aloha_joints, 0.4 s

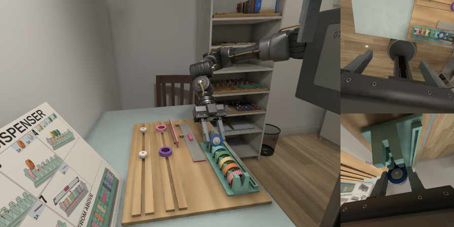R joints 73 49 -86 119 -45 7 62, 433 -114 74, -5 73 -68, -100 -7 0, 44. L joints 157 25 -117 123 -60 53 -173, 365 174 391, 0 0 -100, 0 -100 0, 110. Torso joints 704. Camera 607 422 389, -4 -93 -37, -100 6 -4
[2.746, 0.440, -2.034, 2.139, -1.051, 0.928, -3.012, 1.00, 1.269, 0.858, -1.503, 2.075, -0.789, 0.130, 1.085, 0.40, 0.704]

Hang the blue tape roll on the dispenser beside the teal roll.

[2.746, 0.439, -2.033, 2.139, -1.051, 0.928, -3.012, 1.00, 1.317, 0.804, -1.524, 2.088, -0.876, 0.065, 1.154, 0.27, 0.704]
